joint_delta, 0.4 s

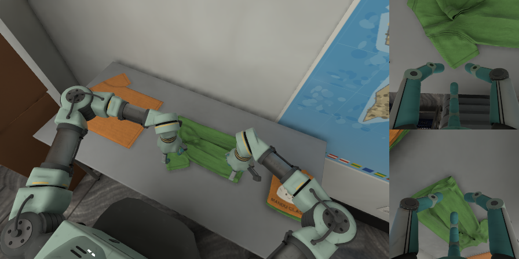R joints 96 35 -100 99 -118 101 94, 513 -168 105, 1 -1 -100, -48 88 -1, 47, tips 0 -33 146, 26 15 146, -26 15 146. L joints 97 29 -100 109 -117 98 -8, 460 101 105, 1 1 -100, 54 -84 0, 46, tips 0 32 146, 26 -15 146, -26 -15 145. Torso joints 260. Base. Camera 160 -128 888, 49 21 -85, 43 -90 3

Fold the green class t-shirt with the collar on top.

R493508502515500492494505t500499500i503501501m497502501 L493503500512501492491506t500501500i503498501m497498501 B500500500
